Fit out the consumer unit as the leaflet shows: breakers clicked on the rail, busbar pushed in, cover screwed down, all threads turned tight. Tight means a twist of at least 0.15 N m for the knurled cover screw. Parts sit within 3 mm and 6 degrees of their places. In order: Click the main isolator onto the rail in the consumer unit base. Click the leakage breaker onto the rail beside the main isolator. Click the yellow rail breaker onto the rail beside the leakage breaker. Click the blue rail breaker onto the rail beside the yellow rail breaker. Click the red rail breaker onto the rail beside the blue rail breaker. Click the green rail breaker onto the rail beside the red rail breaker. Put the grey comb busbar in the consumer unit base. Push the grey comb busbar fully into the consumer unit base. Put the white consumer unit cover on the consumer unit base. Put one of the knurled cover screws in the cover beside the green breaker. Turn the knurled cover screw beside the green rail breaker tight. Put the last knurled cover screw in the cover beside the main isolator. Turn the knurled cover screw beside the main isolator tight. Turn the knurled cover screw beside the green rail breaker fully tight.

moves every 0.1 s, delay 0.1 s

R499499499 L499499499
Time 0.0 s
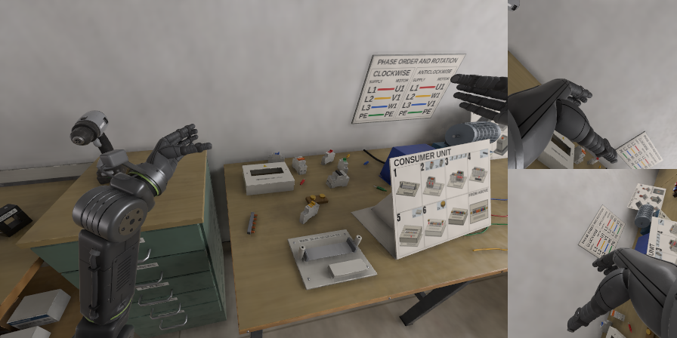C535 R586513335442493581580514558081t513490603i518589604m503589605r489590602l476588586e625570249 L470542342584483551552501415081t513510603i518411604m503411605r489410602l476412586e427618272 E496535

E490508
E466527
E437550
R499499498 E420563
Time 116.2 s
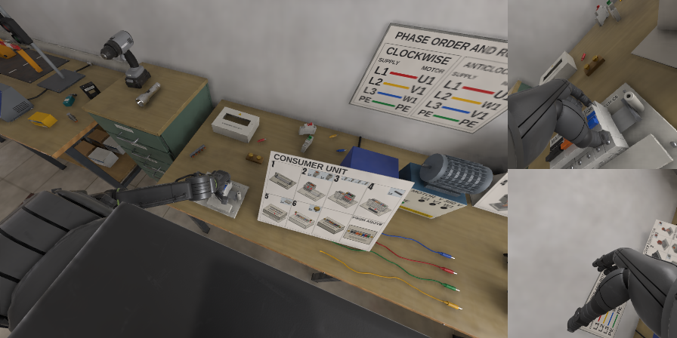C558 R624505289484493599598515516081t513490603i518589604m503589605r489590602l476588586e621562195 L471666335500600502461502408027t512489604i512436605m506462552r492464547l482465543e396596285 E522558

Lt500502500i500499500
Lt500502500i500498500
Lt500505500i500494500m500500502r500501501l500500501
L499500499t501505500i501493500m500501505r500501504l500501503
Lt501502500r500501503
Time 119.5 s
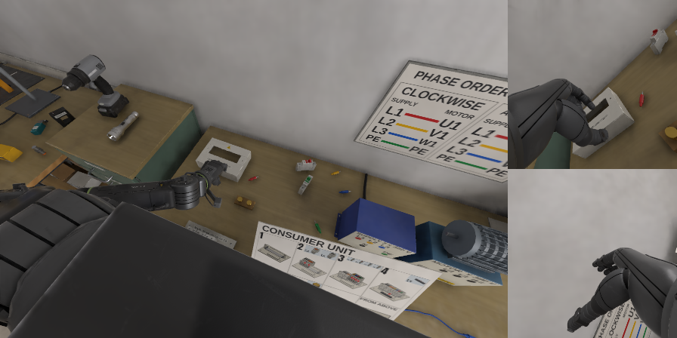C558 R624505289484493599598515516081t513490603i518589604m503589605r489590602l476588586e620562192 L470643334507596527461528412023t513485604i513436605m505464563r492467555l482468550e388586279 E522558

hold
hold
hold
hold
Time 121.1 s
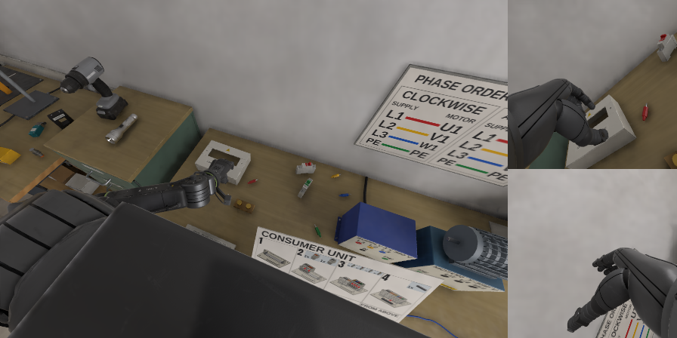C558 R624505289485493599598515516081t513490603i518589604m503589605r489590602l476588586e621562195 L479645338511595530466532411023t513485604i513436605m505464563r492467555l482468550e394594281 E522558

L569506521502492489500e568554504
L571507521500491489500e573546508
L572507522499491490500e575537510
L572507522498491490500e578530510
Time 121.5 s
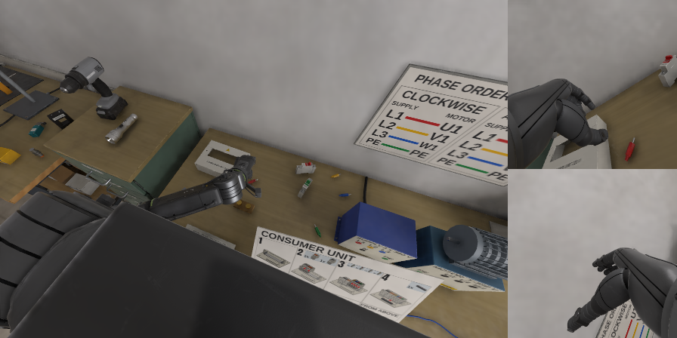C558 R624505289485493599598515516081t513490603i518589604m503589605r489590602l476588586e621562195 L500647345518593532479536409023t513485604i513436605m505464563r492467555l482468550e413611282 E522558

L572506522498491490500e578522510
L571506522497491491500e579514512
L571506523494491492500
L572507524489492495500
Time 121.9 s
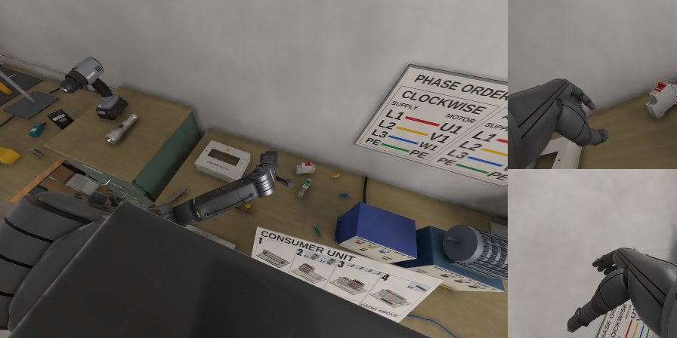C558 R624505289485493599598515516081t513490603i518589604m503589605r489590602l476588586e620562195 L523650352524592532492535407023t513485604i513436605m505464563r492467555l482468550e438620285 E522558

L572506525483492497500
L571506524477492500500
L568507522474493502500e587457539
L552512515478495503500e567456537
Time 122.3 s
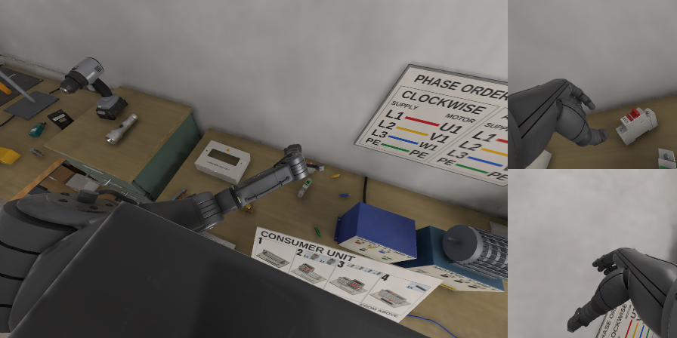C558 R624505289485493599598515516081t513490603i518589604m503589605r489590602l476588586e620562195 L546653360524596517501517401023t513485604i513436605m505464563r492467555l482468550e465617291 E522558

L532517509485497502500e544463529
L513515505492498501500e523477516
Le511488508
hold
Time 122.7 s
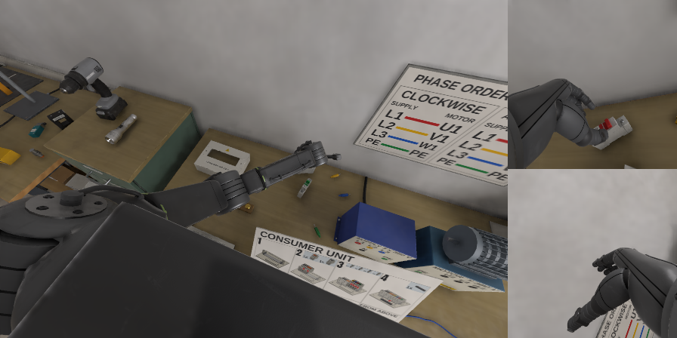C558 R624505289485493599598515516081t513490603i518589604m503589605r489590602l476588586e620562195 L557658362521598501505501400023t513485604i513436605m505464563r492467555l482468550e482605301 E522558

hold
hold
hold
L499511499
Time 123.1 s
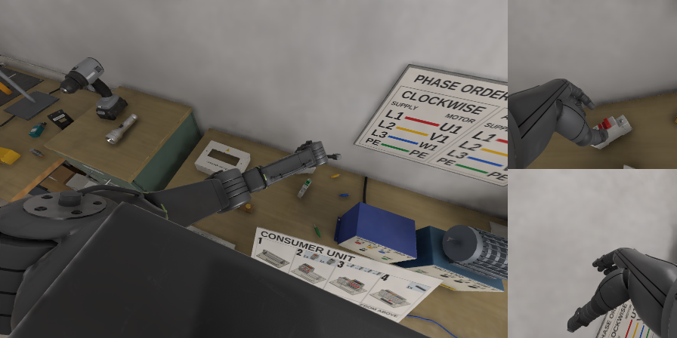C558 R624505289484493599598515516081t513490603i518589604m503589605r489590602l476588586e620562195 L557658362521598501505500400023t513485604i513436605m505464563r492467555l482468550e482605301 E522558

L499522499t500497500i500502500e507494503
L499531499t500495500i500504500e510491505
L498531500t500495500e513488505
L497523500t500496500i500504500e511491503
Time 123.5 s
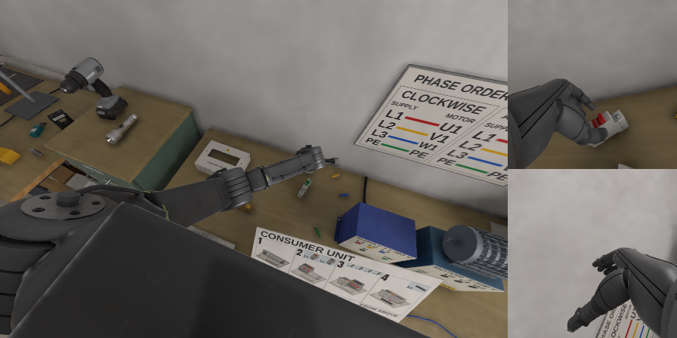C558 R624505289485493599598515516081t513490603i518589604m503589605r489590602l476588586e620562195 L557665362521598501505500400019t513482604i513438605m505464563r492467555l482468550e484603302 E522558

Lt500496500i500504500e508494501
L498504499t500496500
Lt500496500i500504500
Lt500496500i500504500
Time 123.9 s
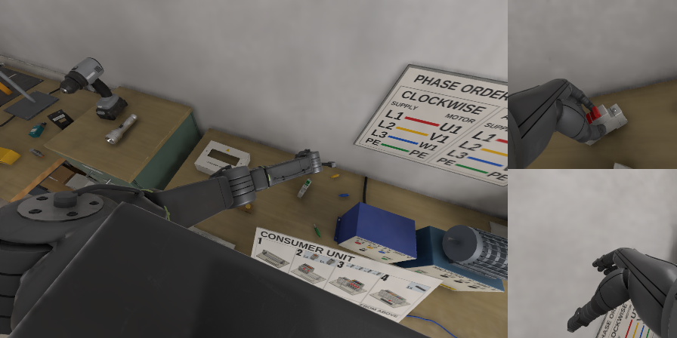C558 R624505289484493599598515516081t513490603i518589604m503589605r489590602l476588586e620562195 L557670362521598501505500400012t513478604i513442605m506464563r492467555l482468550e486601302 E522558

R498499499 Lt500496500i500504500
Lt500496500i500504500
Lt500496500i500504500
Lt500499500i500501500
Lt500491497i501508497m500500498r500500499
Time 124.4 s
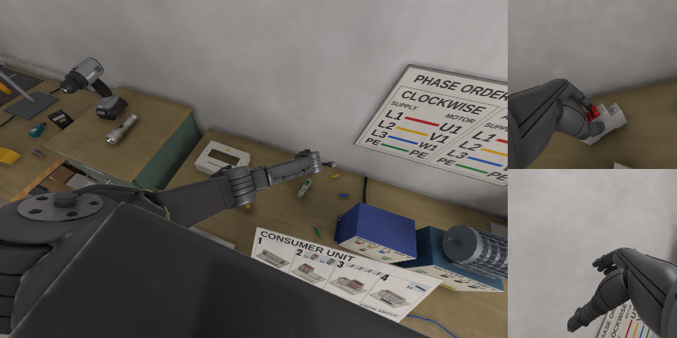C558 R624505289484493599598515516081t513490603i518589604m503589605r489590602l476588586e620562195 L557670362521598501505500400006t513474605i513447606m506464563r492467555l482468550e486601302 E522558

Lt501484494i502515494m500500497r500500498l500500498
Lt502479492i503519492r500500497l501500498
Lm500500497
Lm500500497r500500498l501499498
Lr500500498
L498498499m500500497r500500498l500500498
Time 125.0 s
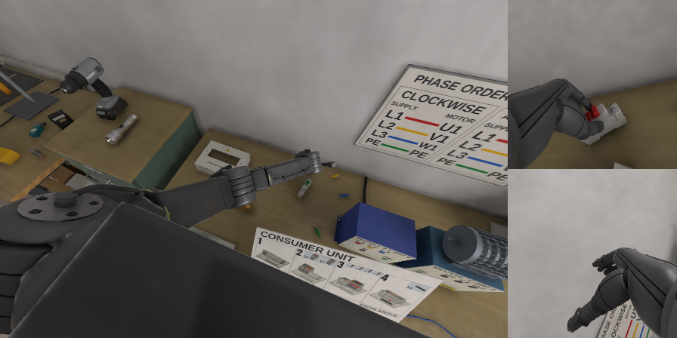C558 R624505289484493599598515516081t513490603i518589604m503589605r489590602l476588586e620562195 L557670362521598501505500400004t513472604i513448605m506463558r492467552l483467547e486601302 E522558

hold
Lm500500497r500500498l500500498
hold
hold
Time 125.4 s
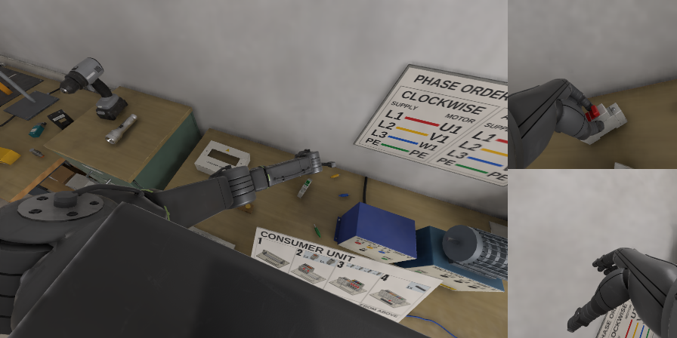C558 R624505289484493599598515516081t513490603i518589604m503589605r489590602l476588586e620562195 L557670362521598501505500400004t513472604i513448605m506463555r492467550l482467545e486601302 E522558

L497488499501503500500m500499498r499499499l500499499
L495479497502507501500e476505512
L488479492506517501500e457511515
L481485486509528502500r500499499l500499499
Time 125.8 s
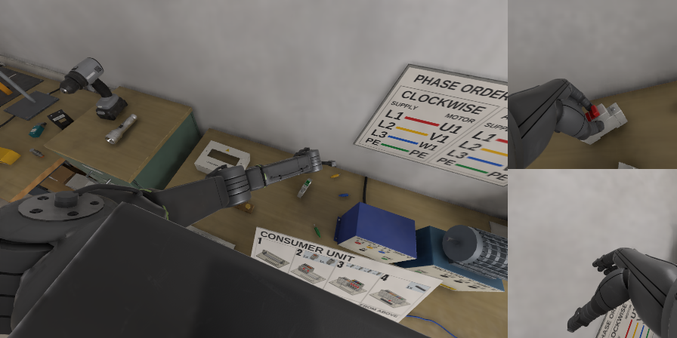C558 R624505289484493599598515517081t513490603i518589604m503589605r489590602l476588586e620562195 L556665362520598502498503400005t513472604i513448605m506462553r491466548l482466544e480603305 E522558

L476492481511536503500
L474495479513540504500
L473498479513541504500
L473498479512542503500
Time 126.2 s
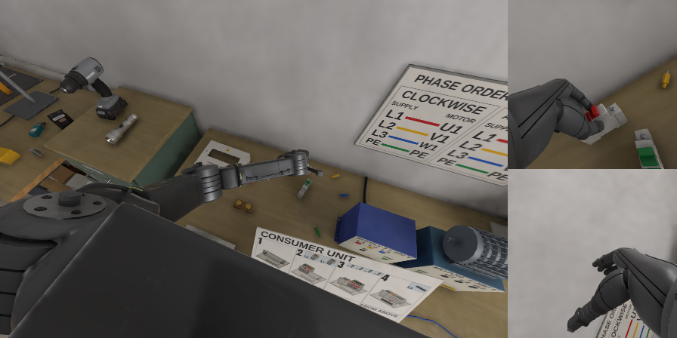C558 R624505289484493598598514517081t513490603i518589604m503589605r489590602l476588586e620562195 L550663357519598507465513407005t513472604i513448605m506462553r492465548l482465543e465606308 E522558

L473499480510543503500e448483521
L473498480508544503500r500499499e454472527
L473498480505544504500e463461533
L473498480502544504500e474450538
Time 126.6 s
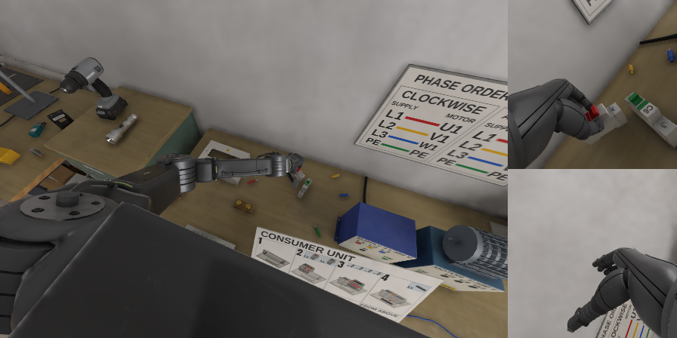C558 R624505289484493598598515517081t513490603i518589604m503589605r489590602l476588586e620562195 L542663351518598510427520435005t513472604i513448605m506462553r492465547l482465543e449603313 E522558

L475498482500541504500e490439542
L477498484498537504500
L479498486496533504500
L478498491496529505500e559409537
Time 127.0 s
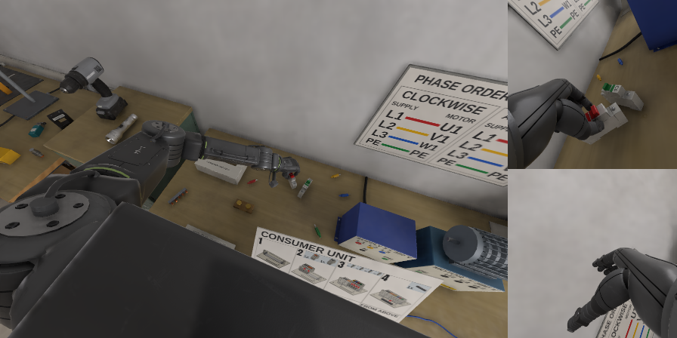C558 R624505289485493599598515516081t513490603i518589604m503589605r489590602l476588586e620563195 L536663344517599502405517474005t513472604i513448605m506462553r492464547l482465543e443587325 E522558

L477496498496526506500e561420524
L476494502496526507500e549445512
L475494496494531508500e534469504
L474497488492537511500e525488500
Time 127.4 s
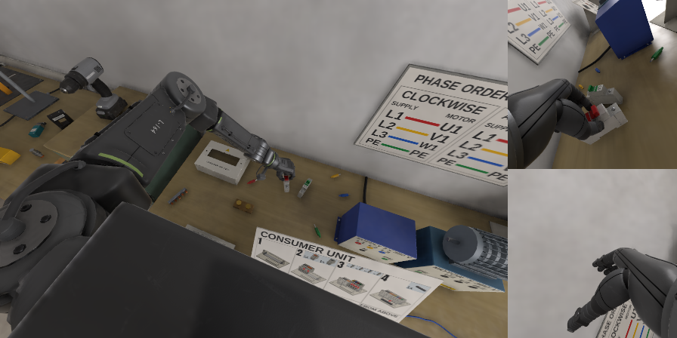C558 R624505289485493599598515516081t513490603i518589604m503589605r489590602l476588586e620563195 L529662341511599493401512506005t513472604i513448605m506462553r492464547l482465543e459562334 E522558

L473500485491540512500e522499497
L474503486492538512500e521509496
L480511490494529510500e516518493
L487518493496519507500e513526492
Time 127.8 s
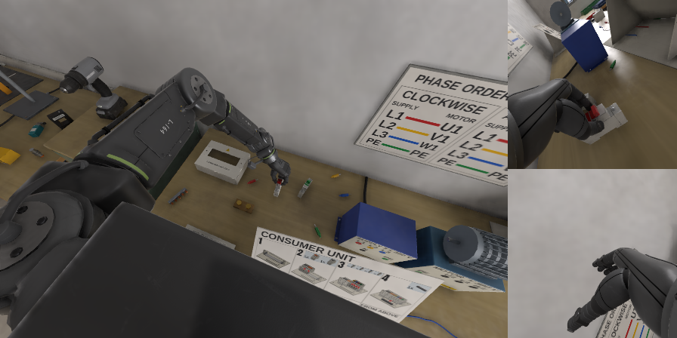C558 R624505289485493599598515516081t513490603i518589604m503589605r489590602l476588586e620562195 L522663337496598483410504544005t513472604i513448605m506462553r492464547l482465543e465563333 E522558

L492516496
hold
hold
hold
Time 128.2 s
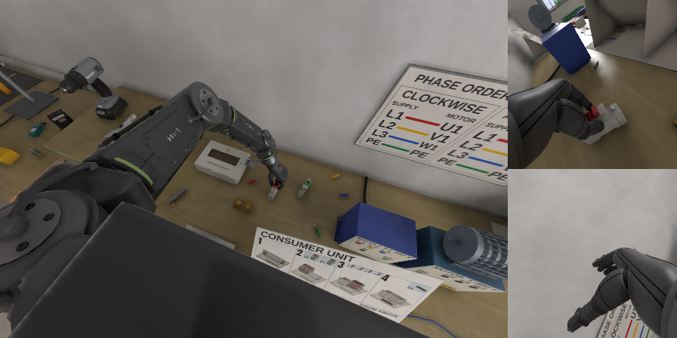C558 R624505289484493599598515516081t513490603i518589604m503589605r489590602l476588586e620562195 L520667336491598481414502551005t513472604i513448605m506462553r492464547l482465543e467568331 E522558

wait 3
L499499500
L499500500
hold
hold
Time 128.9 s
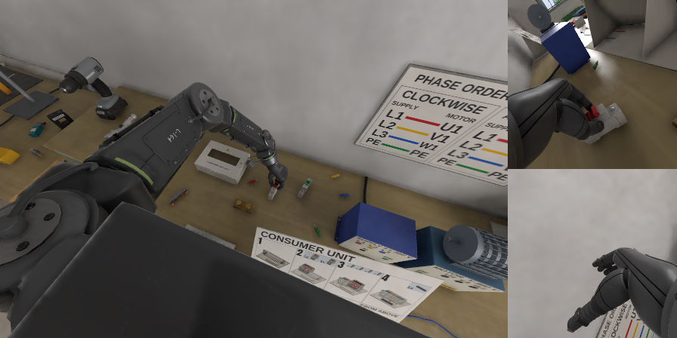C558 R624505289484493599598515516081t513490603i518589604m503589605r489590602l476588586e620562195 L520667336491598481414502551005t513472604i513448605m506462553r492464547l482465543e467568331 E522558

L500499500
hold
hold
hold
L498504499501500499500
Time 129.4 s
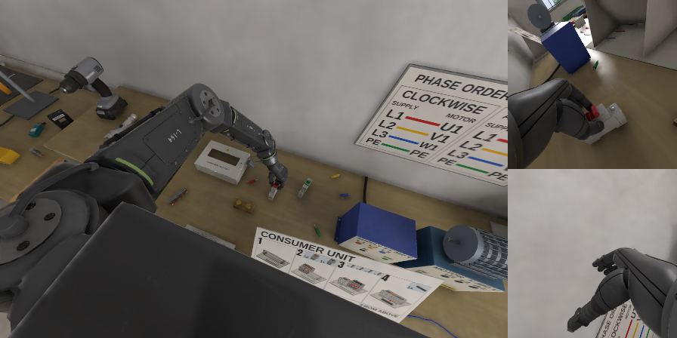C558 R624505289484493599598515516081t513490603i518589604m503589605r489590602l476588586e620562195 L520667336491598481414502551005t513472604i513448605m506462553r492464547l482465543e467569331 E522558

L497507499
L497507499502499499500
L497504499501499499500
hold
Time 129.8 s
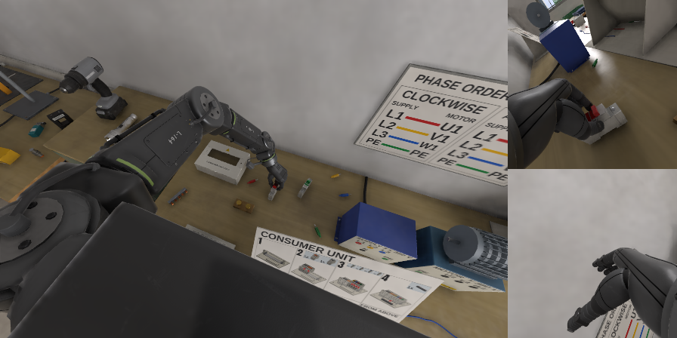C558 R624505289484493599598515516081t513490603i518589604m503589605r489590602l476588586e620562195 L520669336492598483414502551005t513472604i513448605m506462553r492464547l482465543e467570331 E522558

hold
hold
L499500499t501490497i502510497
Lt501500500i500501500e497504499
Lt500501500i500499500
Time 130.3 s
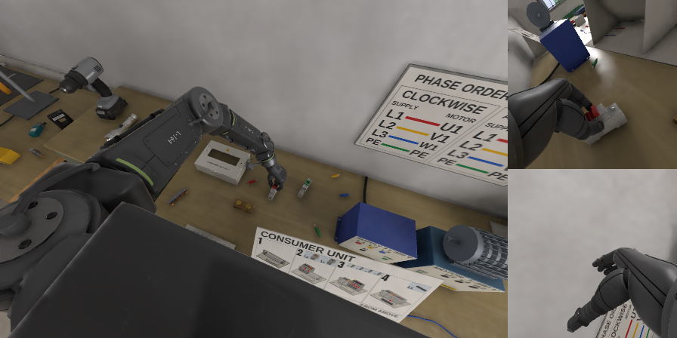C558 R624505289484493599598515516081t513490603i518589604m503589605r489590602l476588586e620562195 L520670336492598483414502551005t513473604i513448605m506462553r492464547l482465543e466570331 E522558

Lt500501500i500498500
L499499500t500501500i500498500
Lt500502500i500498500
Lt500511500i500491500m500501504r500500502l500500502
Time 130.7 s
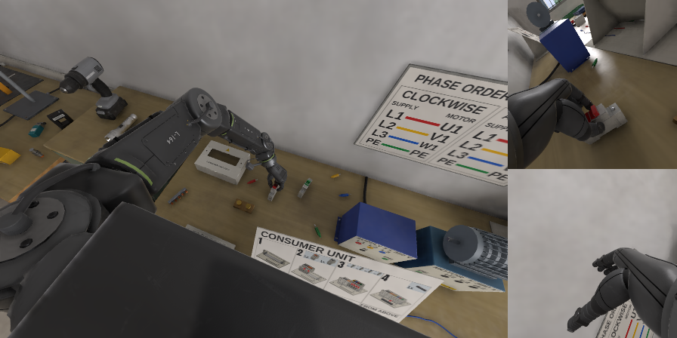C558 R624505289484493599598515516081t513490603i518589604m503589605r489590602l476588586e620562195 L520670336492598483414502550008t513475604i513445605m506462553r492464547l482465543e466571331 E522558

Lm500501506r500501503l500501503
Lm500501506r500502506l501503504
Lm499500505l500502504
Lm499500504r500500503l500500503
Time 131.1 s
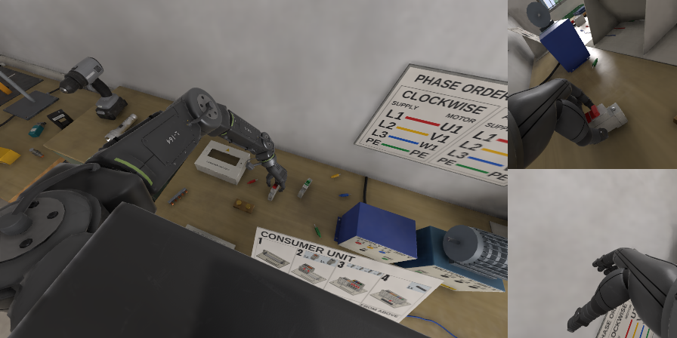C558 R624505289484493599598515516081t513490603i518589604m503589605r489590602l476588586e620562195 L520670336492598483414502551022t513485604i513437605m506464559r492466551l482467546e466571331 E522558

Lr500500503l500500502
Lr500500502
Ll500500501
Lr500500501
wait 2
L499486499e492492504
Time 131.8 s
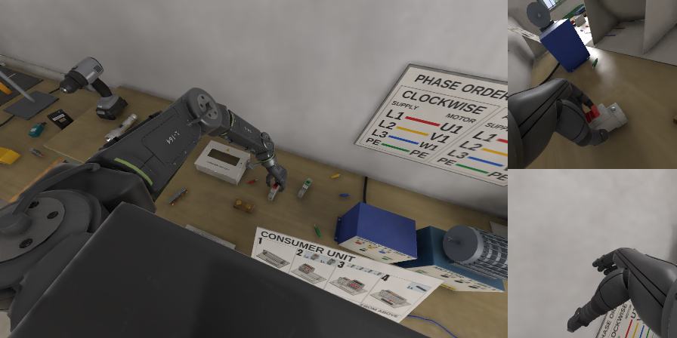C558 R624505289484493599598515516081t513490603i518589604m503589605r489590602l476588586e620562195 L520670336492598483414502551023t513486604i513436605m505464562r492466555l482467550e466571331 E522558

L499472499t500503500i500497500e483481507
L503458498501498498500t500509500i500491500e477471510
L509454495501495496500t500511500i500489500
L522465490501487491500
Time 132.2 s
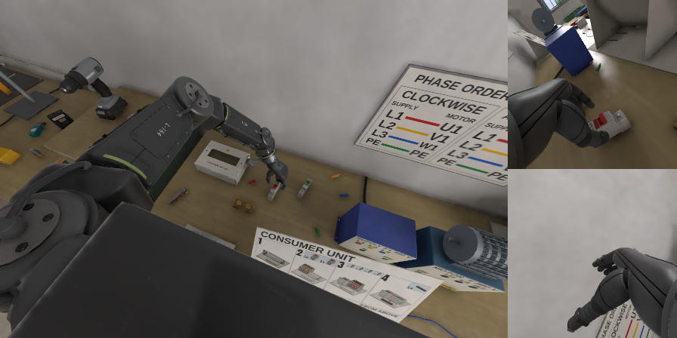C558 R624505289484493599598515516081t513490603i518589604m503589605r489590602l476588586e620563195 L521662336493598483413502550031t513491605i513431605m505464562r492466555l482467550e462567333 E522558

L534482486501480487500
L540495485501473486500
L540501488501470486500
L535501492502468488500
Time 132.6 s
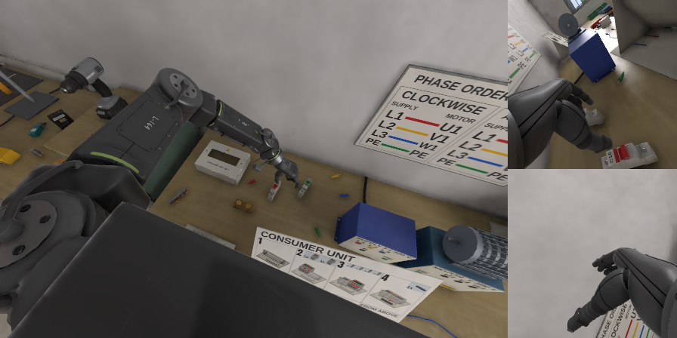C558 R624505289484493599598515516081t513490603i518589604m503589605r489590602l476588586e620563195 L532656332508599485406513530040t513497604i513425605m505464562r492466555l482467550e456563334 E522558

L529501495502466490500
L521499499501465492500
L513498502500465495500
L505498506500465498500
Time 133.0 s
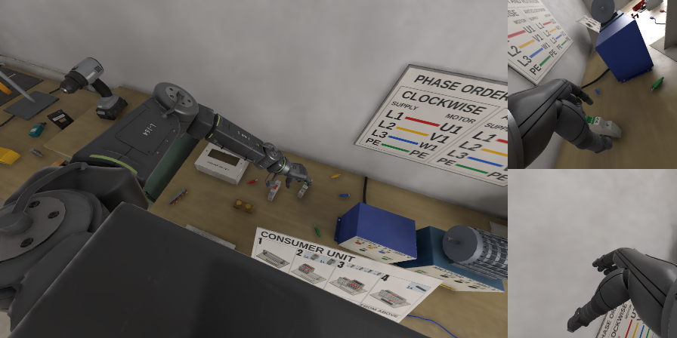C558 R624505289484493599598515516081t513490603i518589604m503589605r489590602l476588586e620563195 L542656331523597492403522496040t513497604i513425605m505464562r492466555l482467550e453570333 E522558

L498498507499465500500
L491499508498465503500
L483499508498466505500e494504499
L476499507497466507500e495500500
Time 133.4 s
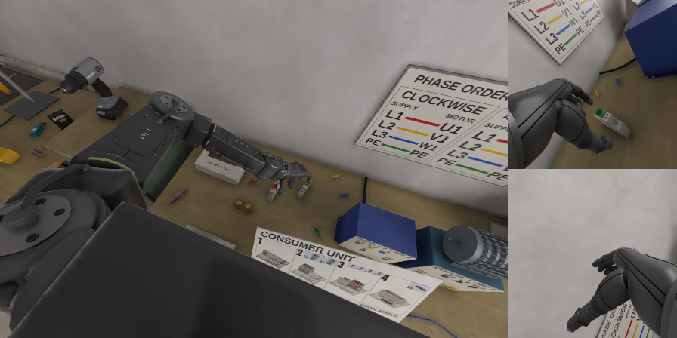C558 R624505289484493599598515516081t513490603i518589604m503589605r489590602l476588586e620563195 L541655334523597500411521460040t513497604i513425605m505464562r492466555l482467550e450574331 E522558

L470499506497467509500e495497501
L464501505496467511500e494496501
L459503503496469513500
L459505501495473513500
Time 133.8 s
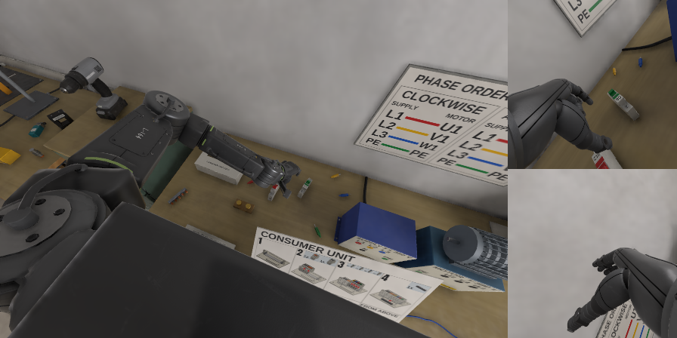C558 R624505289484493599598515516081t513490603i518589604m503589605r489590602l476588586e620562195 L532655336514599503430512430040t513497604i513425605m505464562r492466555l482467550e447573332 E522558

L463506499496478512500
L474505498497485509500
hold
hold
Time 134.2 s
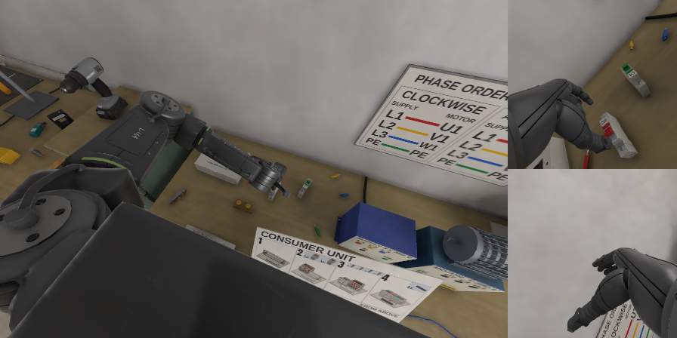C558 R624505289484493599598515516081t513490603i518589604m503589605r489590602l476588586e620562195 L521656336501600501448501415040t513497604i513425605m505464562r492466555l482467550e445573331 E522558

hold
hold
hold
L499500500e497505498
Le488519491
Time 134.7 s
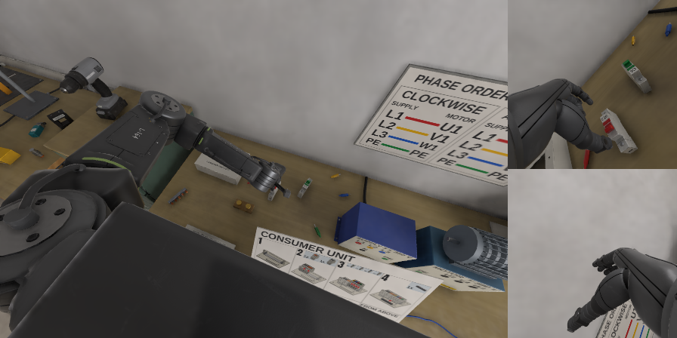C558 R624505289484493599598515516081t513490603i518589604m503589605r489590602l476588586e620562195 L521657336500600500448500414040t513497604i513425605m505464562r492466555l482467550e445573331 E522558

Le480532484
Le476541477
Le476544473
Le479545470
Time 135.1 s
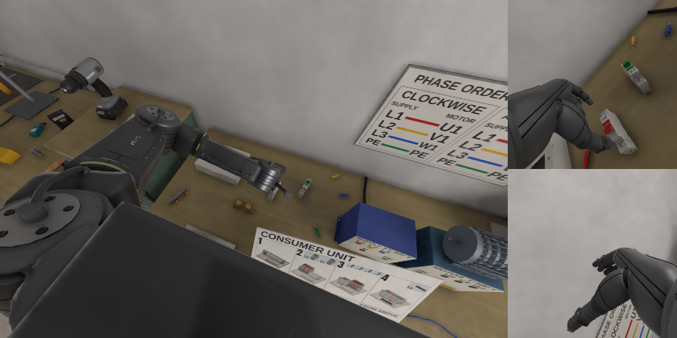C558 R624505289484493599598515517081t513490603i518589604m503589605r489590602l476588586e620563195 L521657336500600500448500414040t513497604i513425605m505464562r492466555l482467550e441581328 E522558

Le483544467
Le487543464
L497500501e490542461
Le494539462
